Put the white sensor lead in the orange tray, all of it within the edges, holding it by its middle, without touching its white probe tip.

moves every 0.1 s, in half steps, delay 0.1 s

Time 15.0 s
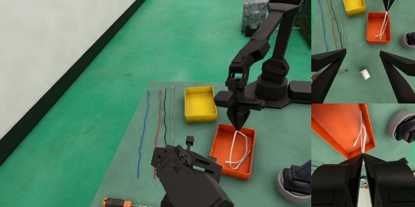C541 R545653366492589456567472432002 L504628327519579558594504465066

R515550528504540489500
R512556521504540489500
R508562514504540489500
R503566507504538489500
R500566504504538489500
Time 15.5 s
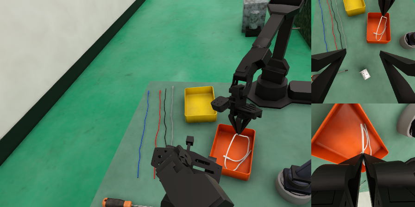C541 R548666372489592462541470414002 L504628327519579558594504465066

R496558502504538489500
R496550500504540489500
R496542500502540490500
R496534500500540491500
R496528502499540492500
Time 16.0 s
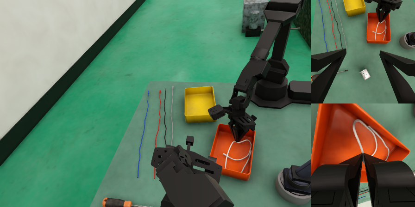C541 R547677373487594469510470405002 L504628327519579558594504465066

R496524502499540492500
R497520503497538493500
R497516503497534493500
R497510503496530495500
R499504503497524497500
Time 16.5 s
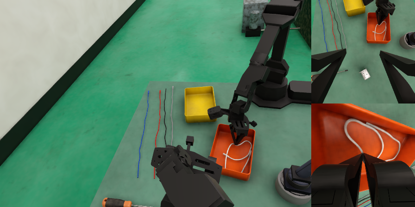C541 R547682374485595472481469407002 L504628327519579558594504465066

R498500501497516499500
hold
hold
R500496496498500501516
hold
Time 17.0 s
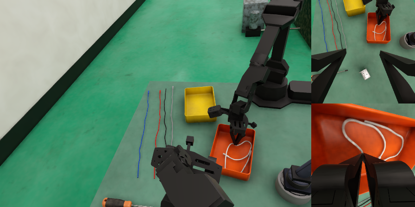C541 R546683374484595472472469409002 L504628327519579558594504465066

hold
hold
R501494497
R502480499
R503460503495498504505
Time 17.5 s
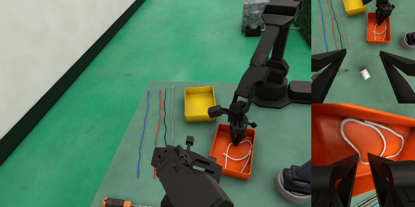C541 R547683374484595472472469409018 L504628327519579558594504465066

R509428509494500507500
R512400517490500511528
R522384530488500512500
R534378542488498512534
R544380555488500512500
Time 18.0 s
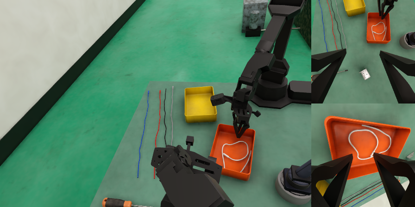C541 R549669378481593469474464410045 L504628327519579558594504465066

R553388564488502512500
R556406567490502511500
R554422566492500510500
R547442556493500508500
R538458544494500507500
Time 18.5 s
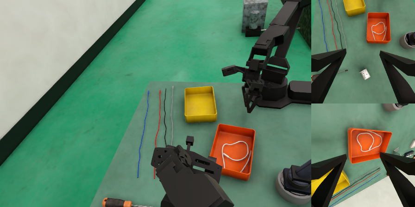C541 R560650390474589463476457413066 L504628327519579558594504465066

R524474529
hold
hold
hold
hold
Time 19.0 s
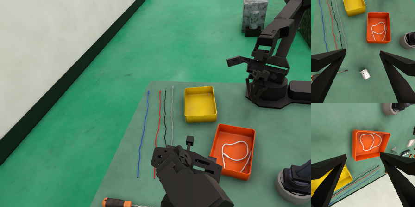C541 R564647394473588461477455414066 L504628327519579558594504465066

hold
hold
hold
hold
hold
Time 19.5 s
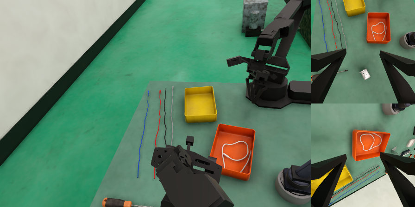C541 R564647394473588461477455414066 L504628327519579558594504465066

hold
hold
hold
hold
hold
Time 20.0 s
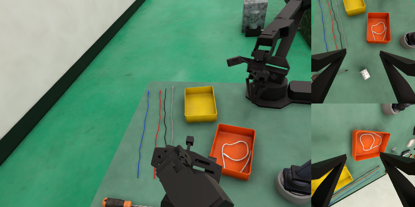C541 R564647394473588461477455414066 L504628327519579558594504465066

done
